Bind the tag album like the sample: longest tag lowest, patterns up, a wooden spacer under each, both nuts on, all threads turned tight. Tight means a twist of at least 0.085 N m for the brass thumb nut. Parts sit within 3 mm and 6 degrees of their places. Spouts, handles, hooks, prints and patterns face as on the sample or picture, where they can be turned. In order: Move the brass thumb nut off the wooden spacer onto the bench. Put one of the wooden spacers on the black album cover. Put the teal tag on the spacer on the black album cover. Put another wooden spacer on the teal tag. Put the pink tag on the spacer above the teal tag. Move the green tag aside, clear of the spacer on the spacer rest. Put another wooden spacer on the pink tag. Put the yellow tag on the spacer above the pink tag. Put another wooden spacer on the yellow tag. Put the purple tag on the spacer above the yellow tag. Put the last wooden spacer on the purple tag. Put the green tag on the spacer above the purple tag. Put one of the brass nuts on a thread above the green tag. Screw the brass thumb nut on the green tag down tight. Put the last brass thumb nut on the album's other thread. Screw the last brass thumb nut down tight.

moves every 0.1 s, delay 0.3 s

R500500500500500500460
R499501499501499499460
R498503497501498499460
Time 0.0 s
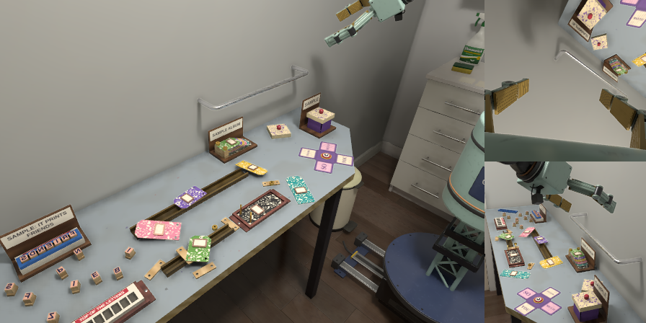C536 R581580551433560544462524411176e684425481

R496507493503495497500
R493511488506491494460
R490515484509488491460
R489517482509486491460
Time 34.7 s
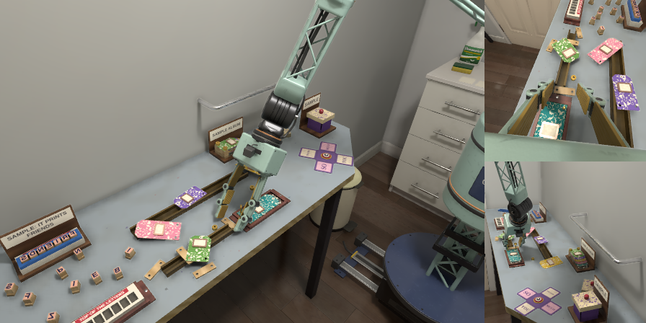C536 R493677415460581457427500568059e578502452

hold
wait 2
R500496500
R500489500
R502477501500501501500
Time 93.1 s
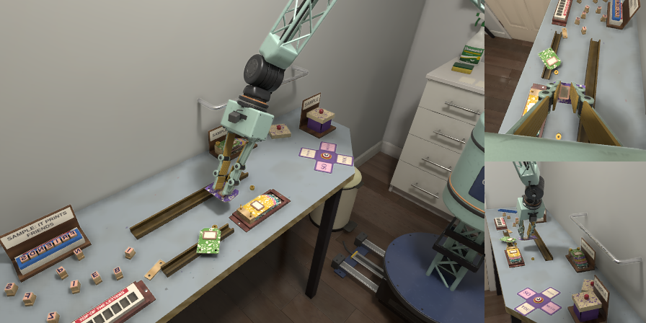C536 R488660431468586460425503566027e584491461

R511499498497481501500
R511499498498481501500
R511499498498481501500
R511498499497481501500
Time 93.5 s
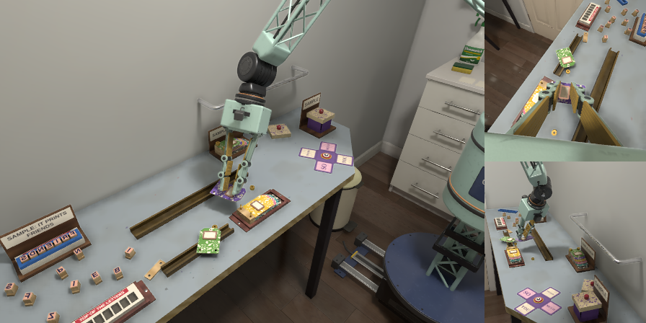C536 R494659430481584449408503539027e582495467

R511499499497481500500
R511499498498480500500
R511499498498481501500
R511498498498481501500
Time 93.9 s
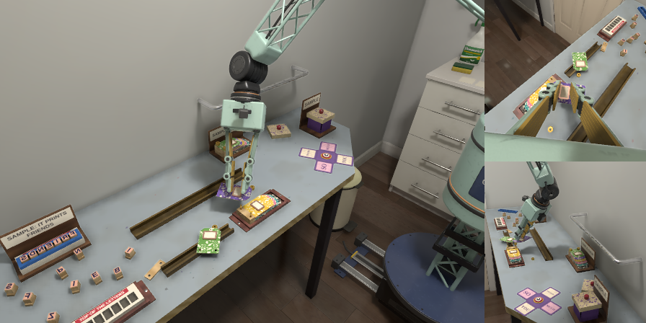C536 R499658430495583444401502513027e580499470

R511499498498481501500
R510500498498481500500
R511499498498481500500
R510499498498480500500
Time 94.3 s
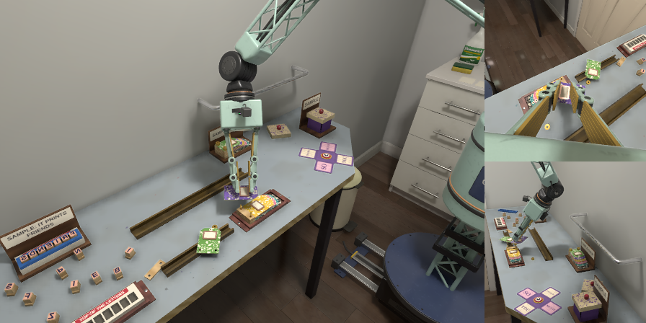C536 R503658429509581443401500484027e577504469

R510499498499480500500
R510500499499481499500
R510498499499481499500
R510500499499482499500
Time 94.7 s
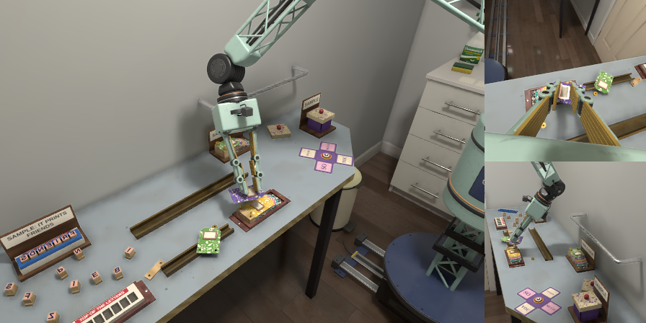C536 R507657428525580446410499457027e574510467

R508501498499485498500
R505502499499490498500
R502509500500495499500
R501515500
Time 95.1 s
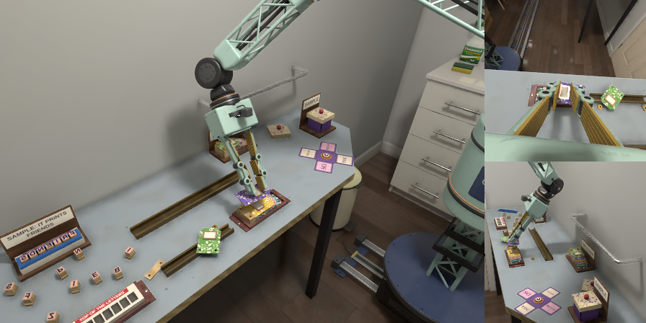C536 R512657428539579453423499436027e571516463

R500514500
R500510500
hold
hold
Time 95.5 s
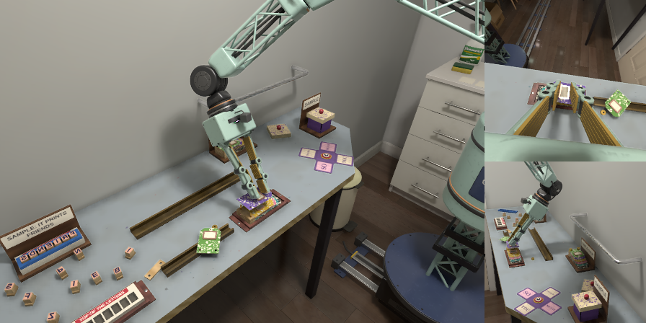C536 R512661428542579455426500432027e569519462

R500500500
hold
hold
R500501500499499500500
